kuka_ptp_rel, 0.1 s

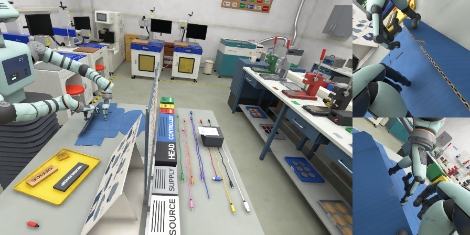R joints 64 50 -76 109 42 -45 66, 488 -42 900, 17 16 -97, 72 66 24, 29, tips 14 11 91, 13 67 92, 5 37 63. L joints 60 33 -56 73 104 -65 -23, 534 50 863, 1 0 -100, -20 98 -1, 52, tips 9 5 104, 12 -82 106, 5 -38 53. Torso joints 277. Base. Camera 921 -1039 1538, 7 86 -51, 99 -2 11

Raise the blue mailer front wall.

R: PTP_REL {A1 0.72, A2 -0.86, A3 -1.02, A4 -1.95, A5 1.64, A6 0.66, A7 -1.34}
R: GRIP(28.4)
L: PTP_REL {A1 0.00, A2 -0.09, A3 0.01, A4 -0.20, A5 0.06, A6 -0.02, A7 -0.13}
L: GRIP(36.7)
